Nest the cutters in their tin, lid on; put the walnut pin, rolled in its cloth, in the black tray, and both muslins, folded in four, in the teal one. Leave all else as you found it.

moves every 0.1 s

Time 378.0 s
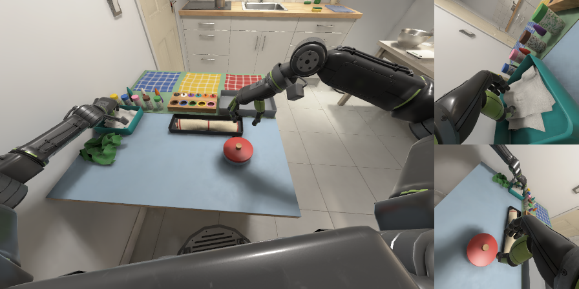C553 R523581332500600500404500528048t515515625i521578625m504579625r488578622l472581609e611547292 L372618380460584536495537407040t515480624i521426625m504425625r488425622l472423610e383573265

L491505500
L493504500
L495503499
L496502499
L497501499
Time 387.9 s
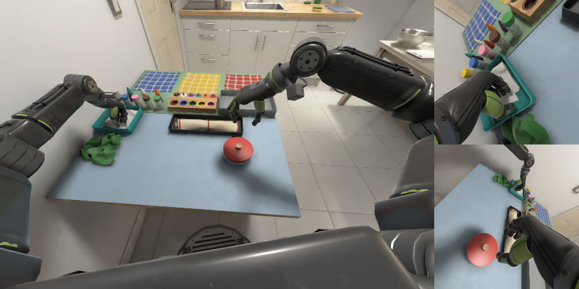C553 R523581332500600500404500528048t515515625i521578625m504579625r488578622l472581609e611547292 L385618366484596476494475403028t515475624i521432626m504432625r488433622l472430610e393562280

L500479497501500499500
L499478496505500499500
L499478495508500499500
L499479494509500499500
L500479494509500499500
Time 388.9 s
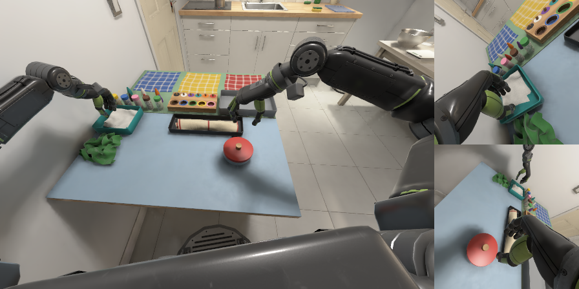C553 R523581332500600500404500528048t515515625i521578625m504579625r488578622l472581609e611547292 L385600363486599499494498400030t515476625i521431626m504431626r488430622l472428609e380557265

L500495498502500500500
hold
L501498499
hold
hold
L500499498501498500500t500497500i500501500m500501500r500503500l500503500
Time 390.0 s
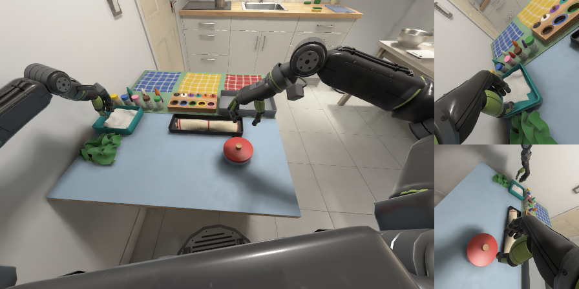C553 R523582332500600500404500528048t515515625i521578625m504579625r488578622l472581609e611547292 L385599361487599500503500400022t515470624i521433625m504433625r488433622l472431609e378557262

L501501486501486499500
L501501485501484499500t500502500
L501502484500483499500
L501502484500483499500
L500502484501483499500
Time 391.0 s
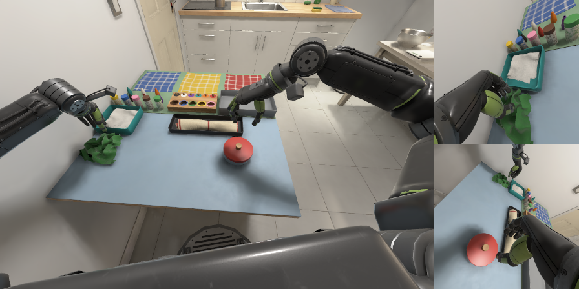C553 R523582332500600500404500528048t515515625i521578625m504579625r488578622l472581609e611547292 L385603345493600498561503420025t515473624i521433625m504433625r488433622l472431609e374558255

L499503485501483499500e500500500
L499504484501484499500
L499505484501484499500
L500506484501483499500
L500506485501483499500
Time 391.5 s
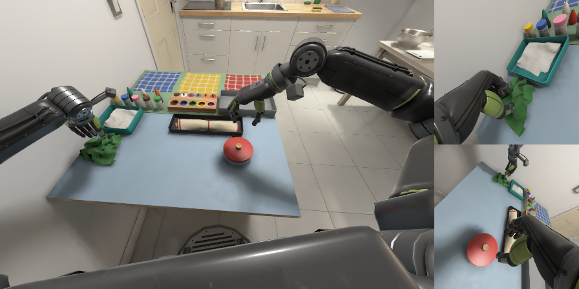C553 R523582332500600500404500528048t515515625i521578625m504579625r488578622l472581609e611547292 L385606336496600498584502447025t515473624i521433625m504433625r488433622l472431609e374560254

L500506487500483498500
L499507488500483498500
L499507488501484499500
L499509489501484499500
L500510491501484499500
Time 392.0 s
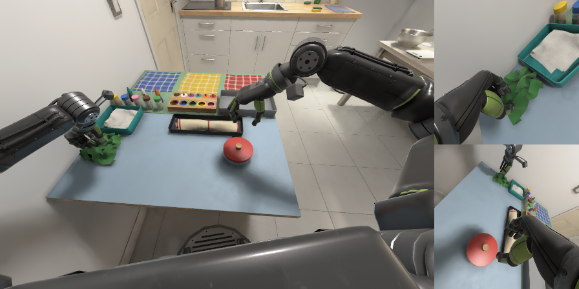C553 R523582332500600500404500528048t515515625i521578625m504579625r488578622l472581609e611547292 L384611330500600499597500476025t515473624i521433625m504433625r488433622l472431609e375562255

L500510492500489499500
L500510494500494500500
L500508495
L501506496
L500504497
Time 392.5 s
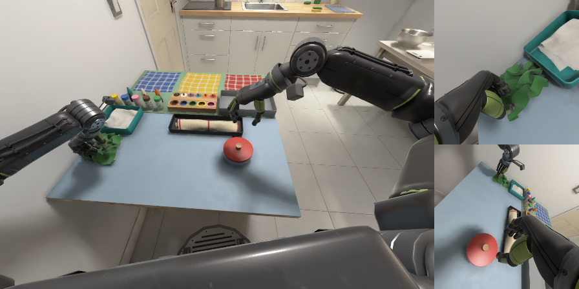C553 R523582332500600500404500528048t515515625i521578625m504579625r488578622l472581609e611547292 L384616327500600500599500487025t515473624i521433625m504433625r488433622l472431609e375565255

L500502498
hold
hold
hold
L500501499
L500504499
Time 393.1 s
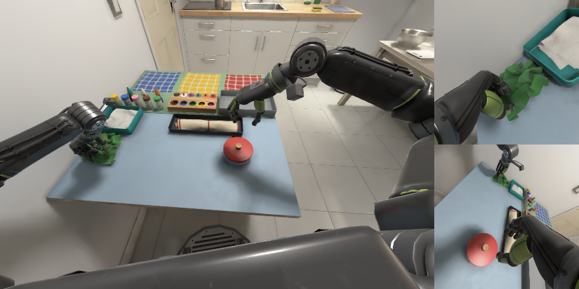C553 R523582332500600500404500528048t515515625i521578625m504579625r488578622l472581609e611547292 L384617327500600500599500487025t515473624i521433625m504433625r488433622l472431609e375565255

L500508499e500500500
L501510499
L501511499
L500511499
L500508499
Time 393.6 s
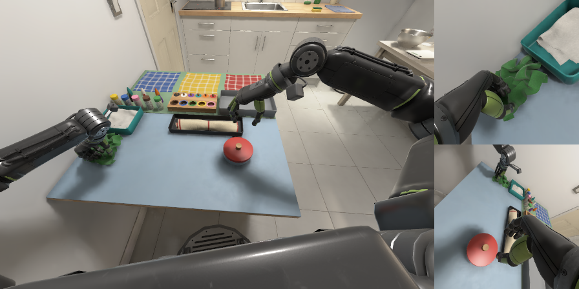C553 R523582332500600500404500528048t515515625i521578625m504579625r488578622l472581609e611547292 L384623326500600500599500487025t515473624i521433625m504433625r488433622l472431609e375567255

L501505499
hold
hold
Lm501500500
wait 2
L500500499m500499500
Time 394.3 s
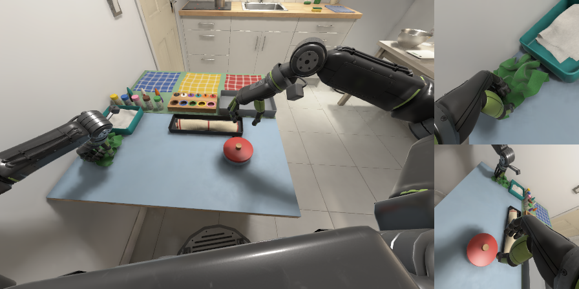C553 R523582332500600500404500528048t515515625i521578625m504579625r488578622l472581609e611547292 L384625327500600500599500487024t515473624i521433625m505434625r488433622l472431609e375567255

L500501499
L500501499
L500501499
hold
L501500500
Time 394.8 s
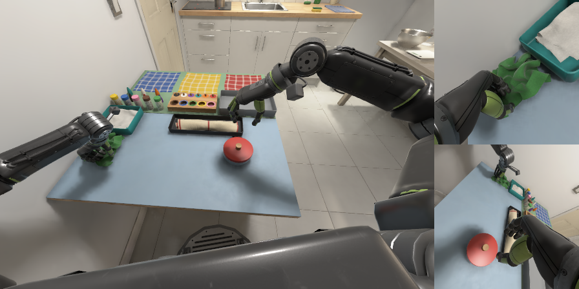C553 R523582332500600500404500528048t515515625i521578625m504579625r488578622l472581609e611547292 L384626326500600500599500487025t515473624i521433625m504433625r488434622l472431609e375568255

L501501500
L500501499r499499499
hold
Lm499500500
Lr500500501
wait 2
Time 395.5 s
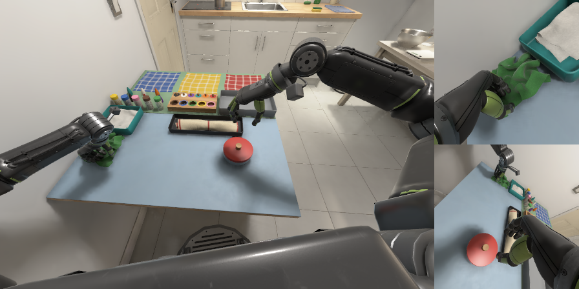C553 R523582332500600500404500528048t515515625i521578625m504579625r488578622l472581609e611547293 L384626327500600500599500487024t515473624i521434625m504434625r487433622l472431609e375568255

L500501499
Lm500501500
Lr501500500
L501502499
Lm501500500
Lm501500501
L501502499499500499500m501499501r500499499
hold
Li500499501
Lr500500501
Lm500499500
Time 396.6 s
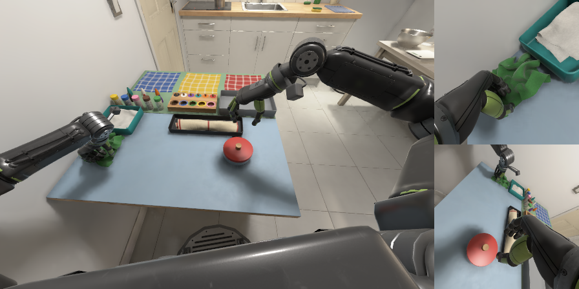C553 R523582333500600500404500528048t515515625i521578625m504579625r488578622l472581609e611547293 L384626327500600500599500487024t515473624i521434626m505434626r488433621l472431609e376568256

hold
Li500502500m499501500r499501500l500501500
Lt500496500i500506500m499505500r499505500l500505500
hold
Li500507500m500506500r500506500l500505500
L501502498t500497501i500507500m500505500r500506500l500505500
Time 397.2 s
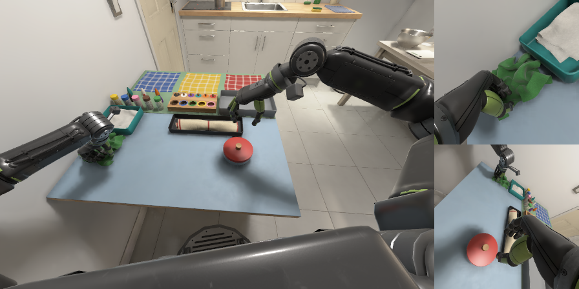C553 R523582332500600500404500528048t515515625i521578625m504579625r488578622l472581609e611547293 L384626327500600500599500487015t515469624i521440626m504440626r487439622l472436609e376568256

Lt500497501i500507500m500505500r500506500l500505500
Lt500496500i500507499m500506500r500506500l500505500
Lt500493500i500508499m500506500r500506500l501505500
Lt500493500i500507499m500506500r500506500l501505500
Lt500493500i500506499m500506500r500506500l500505500
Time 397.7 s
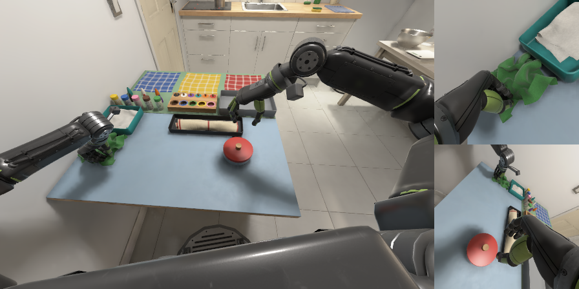C553 R523582332500600500404500528048t515515625i521578625m504579625r488578622l472581609e611547293 L384626327500600500599500487000t515464626i521451625m504447626r487449622l473444609e376568256

Lt500491499m500507499r500505499l500505500
Lt500490499l500505500
Lt501487495i499505498m501503498l500504500
Lt503472488i498514494m501506497l500503500
Lt505461478i497521489m501509494
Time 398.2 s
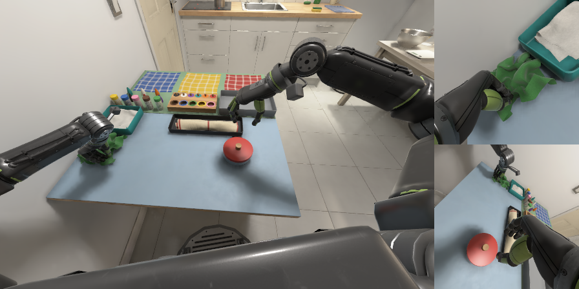C553 R523582332500600500404500528048t515515625i521578625m504579625r488578622l472581609e611547293 L384626327500600499599499487000t514457624i523452625m504453625r487453621l472451609e376568256

Lt506461477i496522488m501510494
L500502499t506464478i495521489
Lt507467480
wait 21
L500500498
L500498498
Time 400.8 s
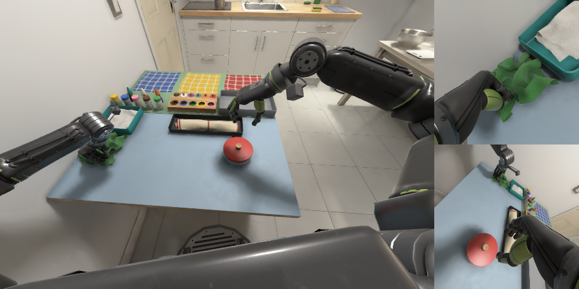C553 R523582332500600500404500528048t515515625i521578625m504579625r488578622l472581609e611547293 L384626327500600499599500487000t513452623i522453625m504452625r487453621l472451609e376568256

L500495499
L501492499
L501489499501500500500
L502487499
L502486499
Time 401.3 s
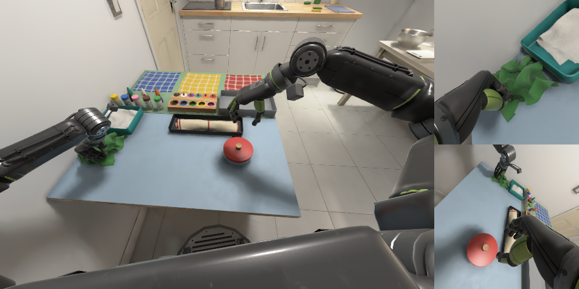C553 R523582332500600500404500528048t515515625i521578625m504579625r488578622l472581609e611547292 L385622326500600500599500487000t513452623i522453625m504452625r487453621l472451609e375567255

L502486499
L501488499
L501490499t502505502i499497501m500497501r500496501l500496500
L501493499
L501495499m500498500
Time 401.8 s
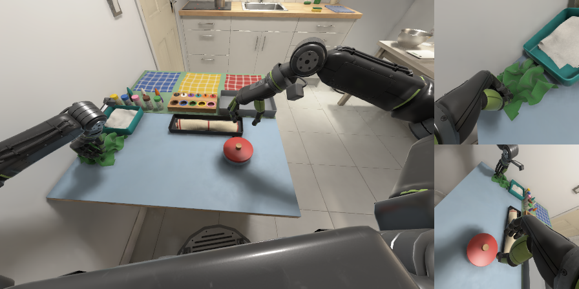C553 R523582332500600500404500528048t515515625i521578625m504579625r488578622l472581609e611547292 L385617326500600500599500487000t514455624i522449626m504450625r487450622l472448609e375565255

Lt501495497i499504498m500501499
Li500505498
Lt501496498i500504499m499500500
Lt501499499i500502499m499499500
Lt501500500
L500499499t500506500i501496500m499494501r500495500l500495501
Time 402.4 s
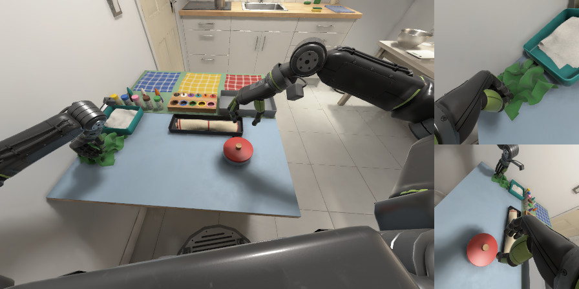C553 R523582332500600500404500528048t515515625i521578625m504579625r488578622l472581609e611547292 L385616326500600500599500487000t513455623i522449626m503450625r487449622l472447609e375565255

L499499500500501500500t500516502i501486502m499485502r500486500l499489501
L498500500500502500500t500523501i501483501m500481501r500483500l500482500
L497501500500502500500i500483500m501485500r501488499
L497501500500502500500t501510500i499490499m501491499r500491500l501492499
L496502501501503500500r500495500l501495499
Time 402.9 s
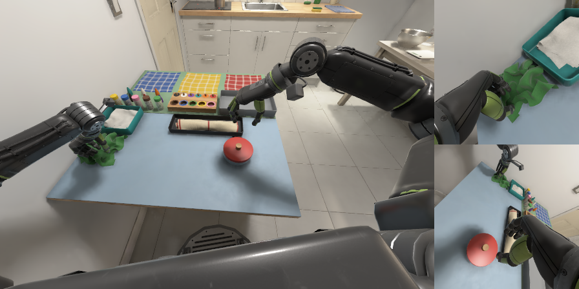C553 R523582332500600500404500528048t515515625i521578625m504579625r488578622l472581609e611547292 L384617327501600500599499484034t514478624i523429626m503430626r488431621l472429610e375565254

L495502502501504500500
L496502501500504500500i499500500l500498500
L497501501500503500500
L497501501500502500500t501499500i499501499m501501500
hold
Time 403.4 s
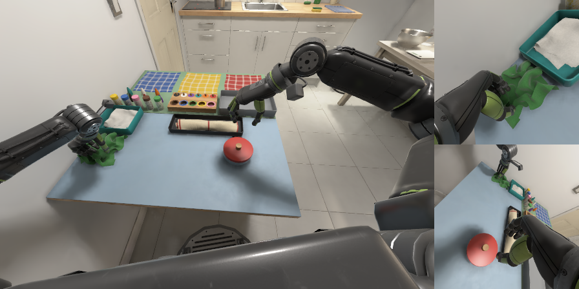C553 R523582332500600500404500528048t515515625i521578625m504579625r488578622l472581609e611547292 L382619328501600500598499478036t514479624i521428626m503428625r487428622l472426609e374565253

L499500499500501500500
hold
hold
hold
L501501500
L501503500
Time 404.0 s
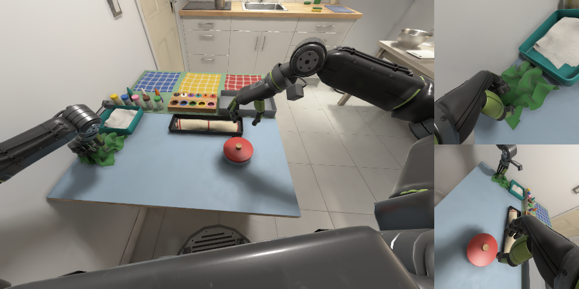C553 R523582332500600500404500528048t515515625i521578625m504579625r488578622l472581609e611547292 L381619328501600500597499477034t515478624i521429625m504429625r487428622l472426609e374565252

L500506499
L500509499
L501510499
L501509499
L500507499
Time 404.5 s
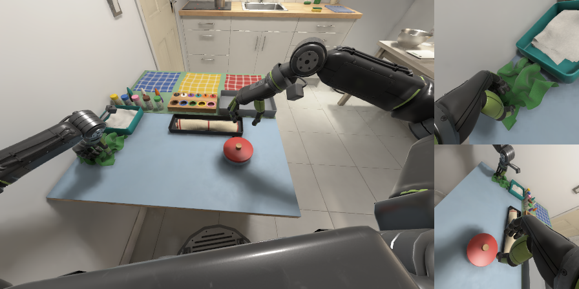C553 R523582332500600500404500528048t515515625i521578625m504579625r488578622l472581609e611547292 L381624328501600500597499477034t515478624i521429625m504429625r487428622l472426609e374567253

L500504500
hold
L501500499
Lm500499500
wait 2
L500500499m499500500
